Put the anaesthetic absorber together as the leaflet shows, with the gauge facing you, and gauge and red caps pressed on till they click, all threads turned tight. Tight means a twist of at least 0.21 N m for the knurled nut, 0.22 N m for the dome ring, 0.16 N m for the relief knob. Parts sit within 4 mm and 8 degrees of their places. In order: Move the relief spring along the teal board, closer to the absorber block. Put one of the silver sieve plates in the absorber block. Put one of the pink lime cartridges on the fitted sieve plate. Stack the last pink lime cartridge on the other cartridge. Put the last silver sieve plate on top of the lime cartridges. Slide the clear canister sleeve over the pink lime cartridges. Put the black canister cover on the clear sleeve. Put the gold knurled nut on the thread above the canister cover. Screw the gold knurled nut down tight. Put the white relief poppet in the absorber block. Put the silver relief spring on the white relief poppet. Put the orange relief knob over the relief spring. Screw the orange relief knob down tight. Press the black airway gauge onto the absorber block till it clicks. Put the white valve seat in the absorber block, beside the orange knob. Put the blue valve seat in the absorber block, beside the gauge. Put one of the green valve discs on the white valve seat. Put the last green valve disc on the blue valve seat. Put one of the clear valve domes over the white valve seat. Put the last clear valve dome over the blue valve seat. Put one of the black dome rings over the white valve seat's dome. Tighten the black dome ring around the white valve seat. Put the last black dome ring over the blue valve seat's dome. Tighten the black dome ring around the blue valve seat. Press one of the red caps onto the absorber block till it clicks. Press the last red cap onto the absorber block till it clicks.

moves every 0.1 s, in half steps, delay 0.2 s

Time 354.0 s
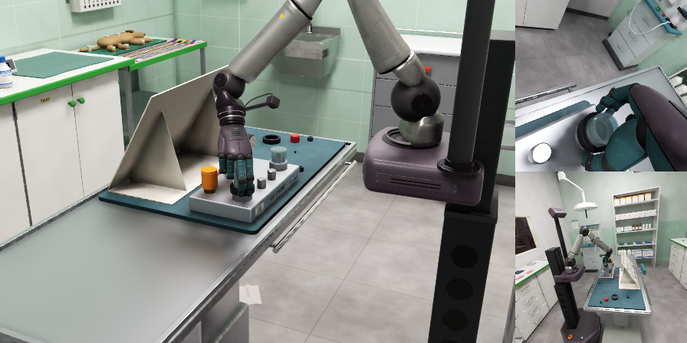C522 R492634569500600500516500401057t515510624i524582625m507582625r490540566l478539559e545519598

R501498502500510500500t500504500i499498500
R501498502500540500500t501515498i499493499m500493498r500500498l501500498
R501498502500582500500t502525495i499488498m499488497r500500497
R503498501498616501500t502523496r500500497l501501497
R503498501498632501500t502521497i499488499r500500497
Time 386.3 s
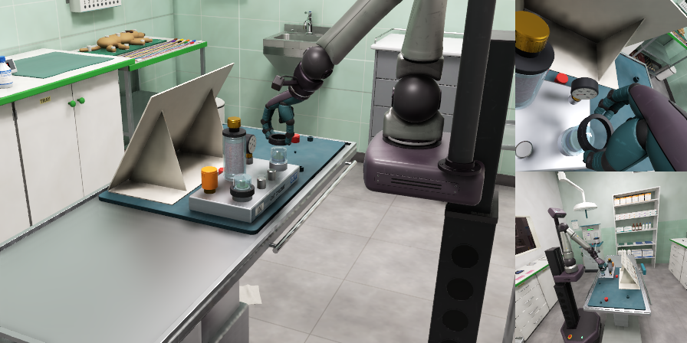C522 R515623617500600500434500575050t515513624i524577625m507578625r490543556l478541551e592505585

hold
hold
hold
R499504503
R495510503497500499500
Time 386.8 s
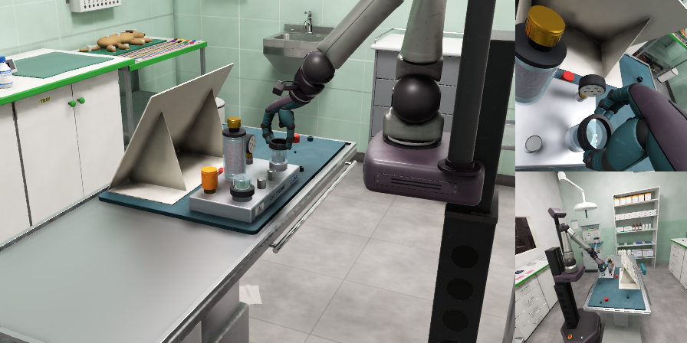C522 R515624616500600500433500575050t515513624i524577625m507578625r490543556l478541551e591505583

R495516503
R497518502
R501514502
hold
hold
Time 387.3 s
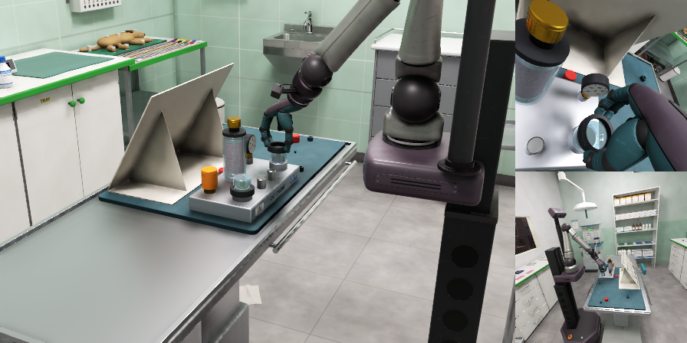C522 R514627616501600499433501575050t515513624i524577625m507578625r490543556l478541551e587506579

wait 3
R502498503
hold
hold
R502500503
hold
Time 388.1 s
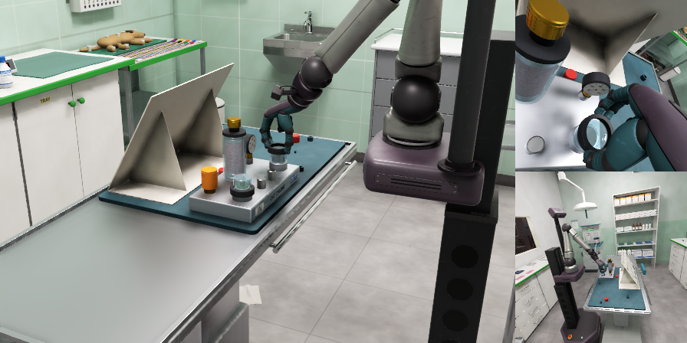C522 R514627616501600499433501575050t515513624i524577625m507578625r490543556l478541551e586506578

Rt502511499
hold
R501502502
R501516502
R501532502
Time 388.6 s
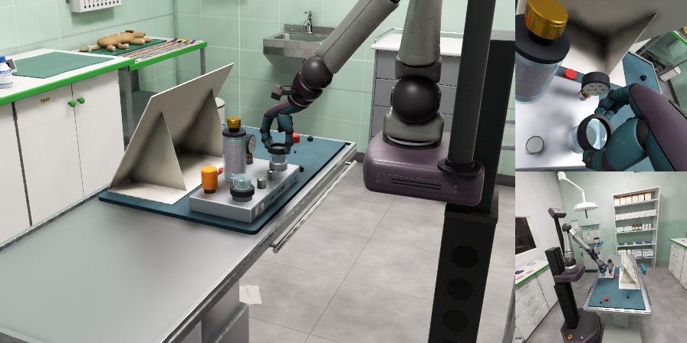C522 R514627617501600499433501575050t516513624i524577625m507578625r490543556l478541551e586506578

R501540502
R501536502
R503522501
hold
R502502503
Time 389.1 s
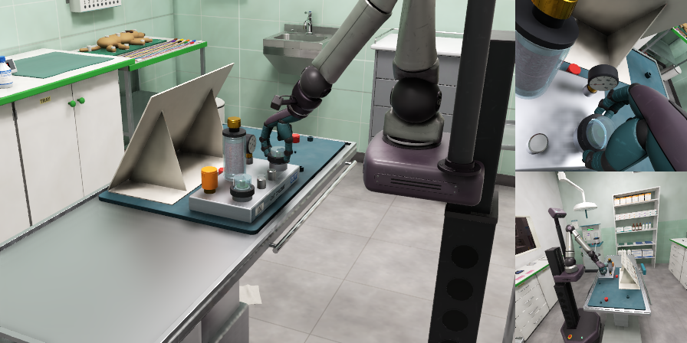C522 R514634616501600499433501574050t516512624i524576625m507578625r490543556l478541551e578511568

Rt500513499
hold
hold
R501500504501540502500
R501500504501580502500
R502502503500610500500
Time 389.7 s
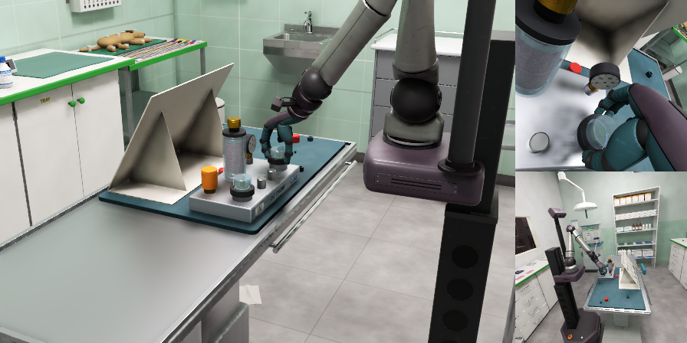C522 R514634617500600499442501581050t516511624i524576625m507577625r490543556l478541551e577511567

R503502505500620500500e443528475
R505502504499624498500
R505502504499626498500
R504502502499626498500
R504502502499624498500
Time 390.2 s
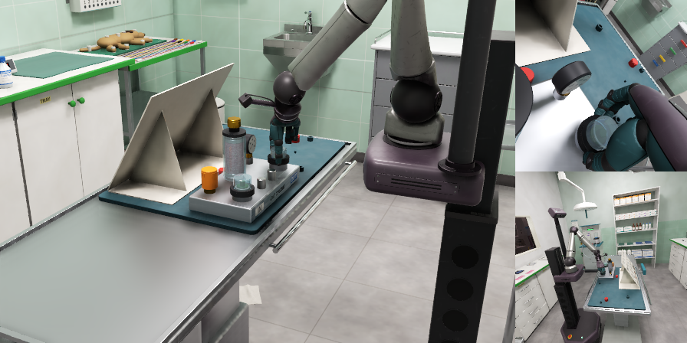C522 R514634617499600500524501597050t514511624i524575625m507577625r490543556l478541551e566517562

R506502501499624498500
R506502501499624498500
R504502499499626498500
R503502501497626499500t504514499
R503500501498624501500
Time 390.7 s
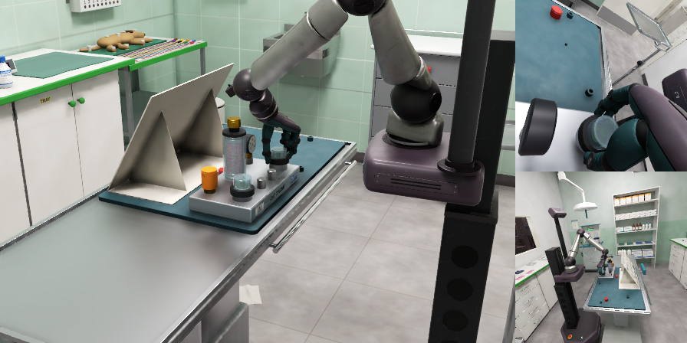C522 R515634617499600501587500550050t513512624i524575625m507577625r490543556l478541551e549527561

R503500501498624501500
R503500501500624500500
R503502501497618499500
R503500501497586499500t504511499m499495500
R501500502
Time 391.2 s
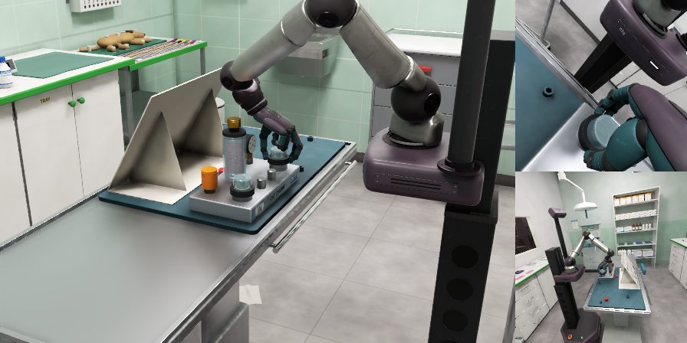C522 R515634617500600501590501457050t514513624i524577625m507579625r490543556l478541551e537533570

hold
hold
Ri499493500m500495499
hold
Rt501505500i500496500m500497500
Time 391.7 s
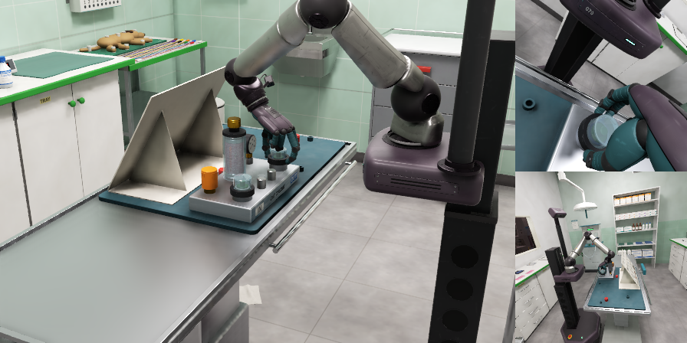C522 R515634617500600500584500446050t515513624i524577625m506579625r490543556l478541551e535533572

R501502502501498502500t500499500i500500499m500500501
R502502503501474502500t500498500i500502499m500502500
R502500503501432502500t500496500i500504500m500504500
R502498503500394500500t500496500i500504500m500504499
R501496502500374500500
R499496503500368500500t500499500i500503500r500500503l500499501
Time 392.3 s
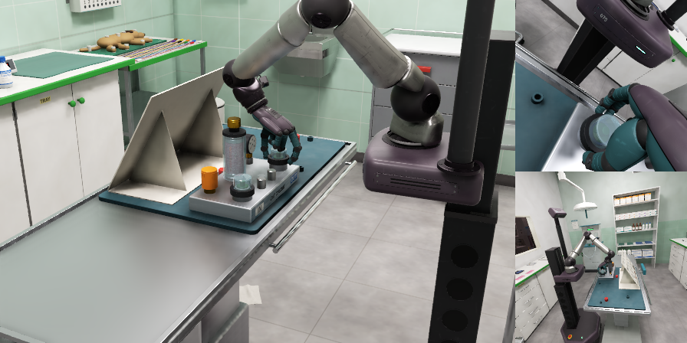C522 R515634617499600501596501474058t515510624i524581625m506583626r490543556l478541551e537533569

R498498501500366500500r500499504l501498505
R498498501502364499500r500497504
R498498501502364499500t500501500r500498505l500499503
R498496501502364499500r500500504l500500502
R499498498500364500500r500501503l500500502
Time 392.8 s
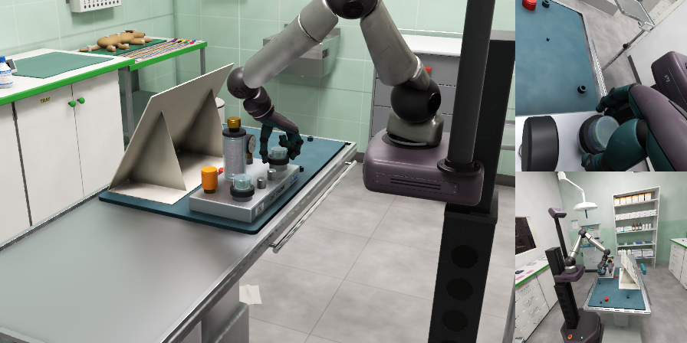C522 R514634618499600499577501564061t515509624i524584625m506584625r490540561l479539556e552525561

R499498498501364502500r500500502
R501498497501364502500r500500502l500500502
R502498499501364502500
R503498498500364500500r500500501
R505500497500364500500t498503500
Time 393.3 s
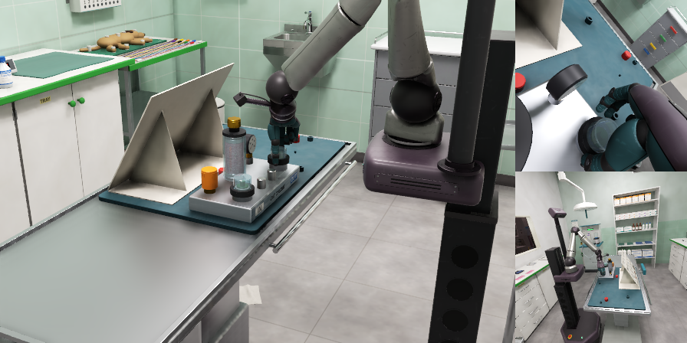C522 R513634618500600499479501598063t516507624i524584625m506584625r490541565l478539559e570515564

R507500496500364500500
R507502496500364500500t498505500
R508500497500364500500t497505500e462508508
R508500497498364501500t497505499e433510525
R507498500498364501500e412514544
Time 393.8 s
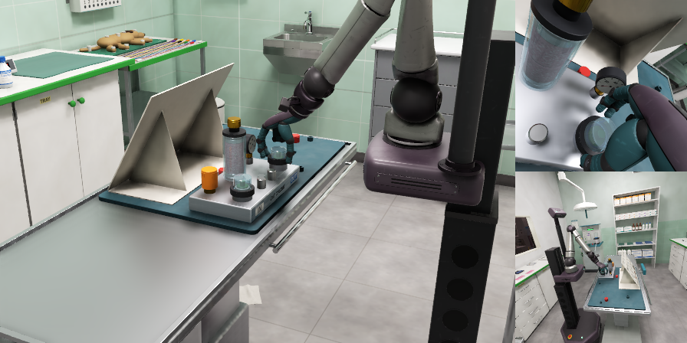C522 R513634617501600500407501537062t516508624i524584625m506584625r490540566l478539559e574512568

R508498502498366501500t498505500
R507498503498366501500t498504500
R508498504497388499500e411528550
R507498503496430501500t499502500
hold
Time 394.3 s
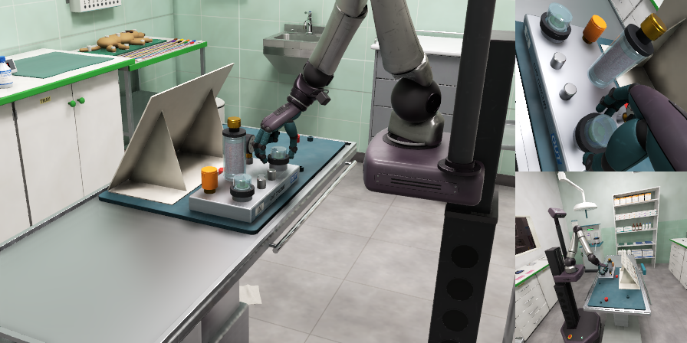C522 R514634617501600501414501449058t514511624i524584625m506584625r490540566l478539559e556516578

R506498501498490501500t500499500
Rt501498500
hold
Rt501504500i500495500m501495500l501500501
R501500502500502500500
R501500502500504500500i500495500m500495500
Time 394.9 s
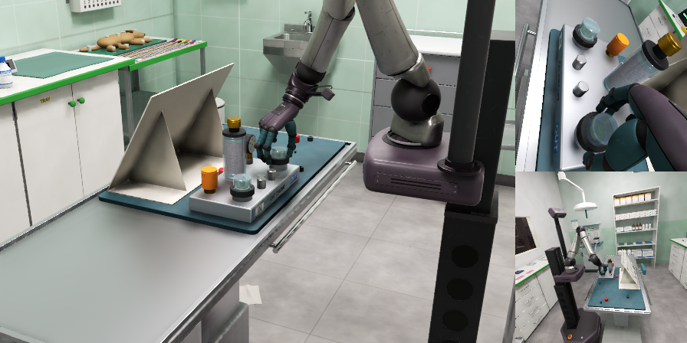C522 R514634616501600500419501442059t514510624i524584625m506584625r490540566l478539559e552517580

R501500502500508500500t501508500l500500499
R503498501500516500500t501518498i499492500m500494499r500500497l500500497
R501498502500550500500t502524496i499489499m500491498
R501500502500588500500t502521497i499491499m500492498r500500497l501500497e568478465
R501500502500616500500t502518497i499491499r500500497l501501498
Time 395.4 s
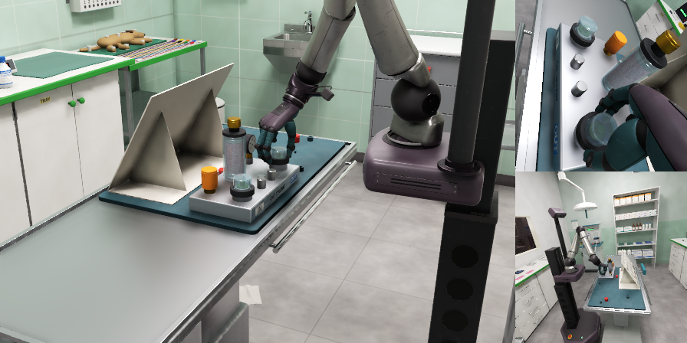C522 R514634617501600500413501451050t515515624i524579626m507579625r490540564l479539557e555516579

R503498501499630503500t501515498i499494499m500495499l501501498e600480441
R503498501499634503500t501511499i499496500m500498500r500500497l500500498
R503500501500634500500t501509499i499498500m500499500l500500498
R501500502500634500500t501508499i499499500m499500500r499501497l500500498
R501498502501634502500t502507500r499501499l500501499e528502481
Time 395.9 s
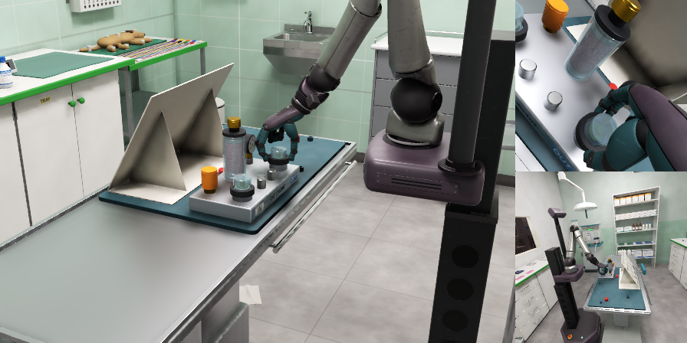C522 R514634617501600499404501528050t514513624i524578625m507578625r491540560l479540554e573512569

R501498502501636502500r499501500
R501498502501636502500t502511500i500498500m500498500r500501500
R503500501500634500500t503515498i500497499m501497499r500501499l500500499
R503502498499634498500t502517498i500495499m500496499r500501498
R502502499499634498500m500497499l500501499
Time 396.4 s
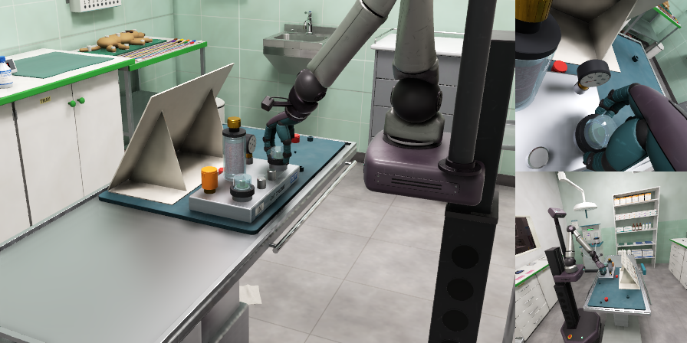C522 R514634617499600500478500598051t513511625i523577625m506577625r490542558l478541553e573514565

R501502502499634498500t502514499i500496500r500501498l500501499
R501502502499634498500t503512499i500497500m500498500
R501502502497634499500t504510499i500498500
R501502502497634499500t504509500m500499500r500500501
R501502502497634499500t504508500i499498500l501499501
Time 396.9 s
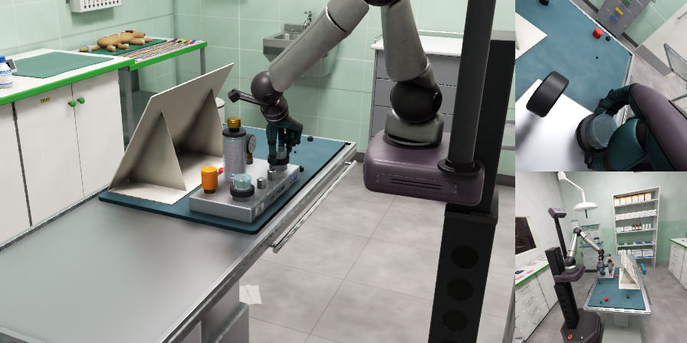C522 R515634617499600501560500580050t512513624i524578625m506578625r490543556l478542551e555524560

R501500502497634499500t504507500r500499502l501499502
R499500503497634499500
R499500503497634499500t503508500m500497500
R501500504497626499500t503509499i500496499m500496499
R501500504499590498500r500501499l500500499
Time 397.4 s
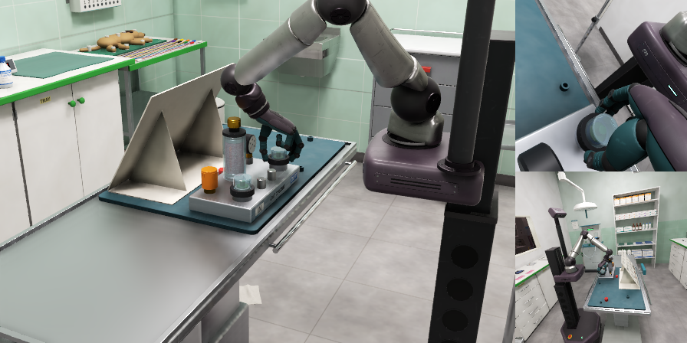C522 R515634616499600501600501496051t513513625i523579625m506579625r490542558l479541553e539532567

R501500504500550500500i500495500
R502500503
Rt503509499m500495499l500501499
Ri499494499r499500499
hold
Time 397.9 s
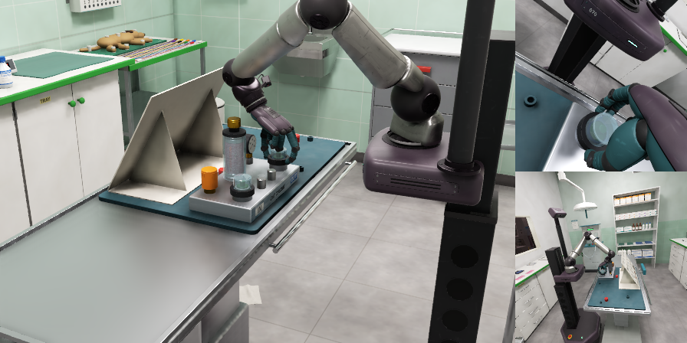C522 R514634616500600501586500449050t514514624i524579626m506579625r490543557l478541552e535534571

Rt501504500i500497500m500498500
R502500503500496500500t500499500i500500501m500500501r501500501l500499500
R502500503500474500500t500498500i500502500m500502500
R502500503500434500500t500496500i500504500m500504500
R504500502498398501500t500496500
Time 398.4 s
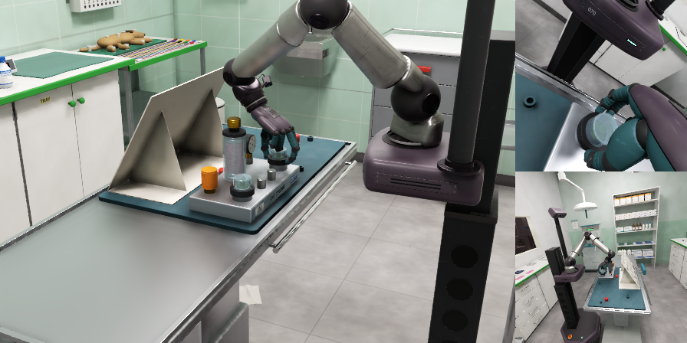C522 R515634617500600501588500452053t514513624i523581626m506581626r490542557l478541551e535534571

R503500501498378501500
R503498501500372500500t501498500r500498503l501499503
R501498502500370500500r500498504
R501498502503368501500t501500500r500497504l501499506
R501498502503368501500r500498503
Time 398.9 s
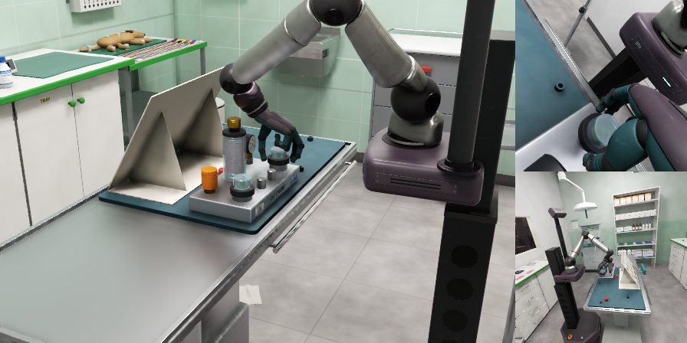C522 R515634617499600500598501522060t514509624i523584626m506584625r491541559l478540553e545529563

R502498499503368501500r499500502l500500504
R502498499500368500500r499500502l500500502
R502500499500368500500
R502500499500368500500r500500502
R502500499501370502500r500501501
